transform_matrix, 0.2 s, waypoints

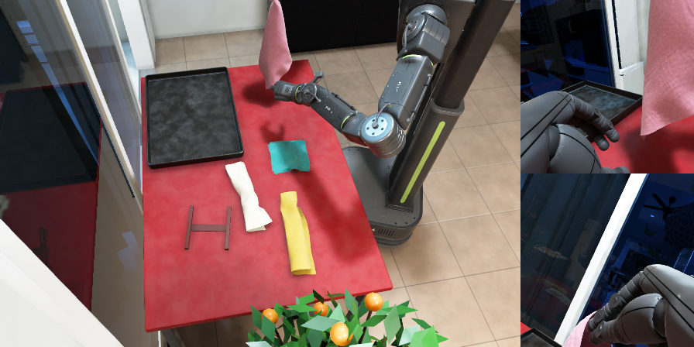R 524 33 406, 27 59 -76, 71 41 58, 0, tips 13 33 106, 20 38 104, 6 43 107, -9 36 47, -18 35 43. L 455 171 143, 14 -59 -80, -98 5 -20, 25, tips 13 -21 104, 20 -58 105, 5 -58 105, -9 -34 56, -18 -33 50. Base. Camera 293 1263 1161, 13 -58 -81, -97 -23 1
right matrix: -0.650 0.709 0.275 0.524 0.695 0.408 0.592 0.033 0.307 0.576 -0.758 0.406; gripper: 0.000; thumb: 0.013 0.033 0.106; index: 0.020 0.038 0.104; middle: 0.006 0.043 0.107; ring: -0.009 0.036 0.047; little: -0.018 0.035 0.043
left matrix: -0.161 -0.977 0.137 0.455 -0.807 0.050 -0.588 0.171 0.568 -0.205 -0.797 0.143; gripper: 0.025; thumb: 0.013 -0.021 0.104; index: 0.020 -0.058 0.105; middle: 0.005 -0.058 0.105; ring: -0.009 -0.034 0.056; little: -0.018 -0.033 0.050
base: 0.000 0.000 0.000

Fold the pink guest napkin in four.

right thumb: 0.014 0.051 0.100; index: 0.018 0.034 0.102; middle: 0.005 0.035 0.103
left matrix: -0.161 -0.977 0.137 0.455 -0.807 0.050 -0.588 0.171 0.568 -0.206 -0.797 0.143; thumb: 0.013 -0.021 0.105; little: -0.018 -0.033 0.049
